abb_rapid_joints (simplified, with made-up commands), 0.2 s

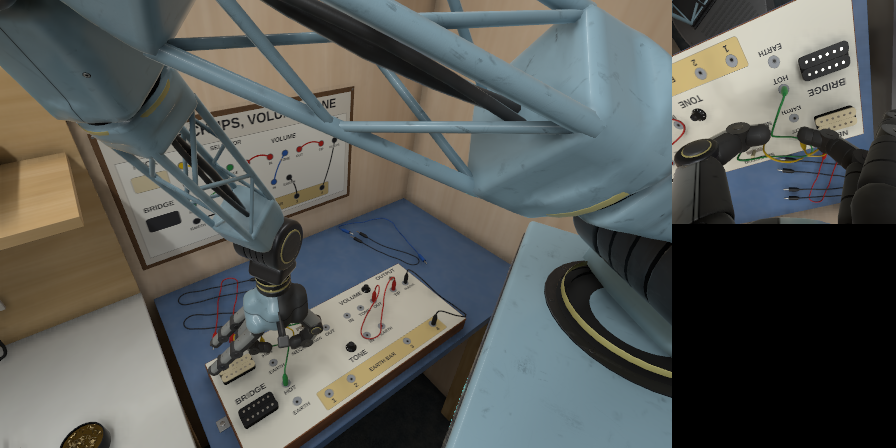R joints -38 61 -36 130 -80 -32 50, 504 35 102, 0 1 -100, 69 72 1, 32, tips 0 -29 158, 30 125 157, 0 27 160, -30 125 157. Torso joints 776. Base. Camera 182 341 724, 44 -68 -59, -84 -55 2
MoveAbsJ [-37.8,61.0,-35.7,130.4,-79.5,-31.8,50.3], v10, fine, tool0;
g_MoveTo 32.1;
Set_thumb [0.0,-28.6,157.6];
Set_index [30.3,124.7,157.1];
Set_middle [0.0,26.8,160.0];
Set_ring [-30.3,124.5,157.1];
Set_torso [776.0];
Set_base [0.0,0.0,0.0];

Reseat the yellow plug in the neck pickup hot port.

MoveAbsJ [-38.4,59.6,-35.8,131.4,-80.7,-31.4,51.3], v60, fine, tool0;
g_MoveTo 31.8;
Set_thumb [0.0,-28.5,157.6];
Set_index [30.3,124.6,157.2];
Set_middle [0.0,26.5,159.8];
Set_ring [-30.3,124.8,156.9];
